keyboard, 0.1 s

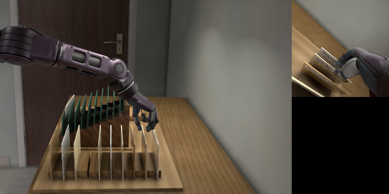R 10 372 1014, 0 100 0, 100 0 9, 12, tips 12 27 104, 20 52 105, 5 52 105, -8 34 55, -18 33 50. Base. Camera 521, 1 26 96, 100 -4 0

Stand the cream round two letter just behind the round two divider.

> f4 x1
